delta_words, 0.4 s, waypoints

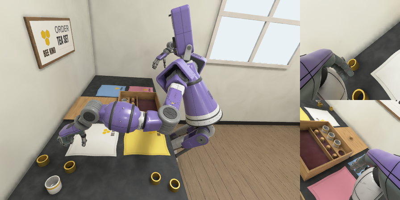R 129 366 1291, 0 100 0, -86 0 -51, 96, tips 15 -12 123, 21 106 124, 4 106 125, -13 107 122. L -289 505 447, 0 100 0, 100 0 0, 57, tips 15 -11 125, 24 -83 125, 6 -83 125, -10 -40 66. Base. Camera 648, 5 49 87, 100 -10 0

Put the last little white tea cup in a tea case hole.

R right 0t500500500i500500500m500500500r500500500 L left 42 down 32 near 100 ccw 16t500501500i500500500m500500500r500500500 B500500500
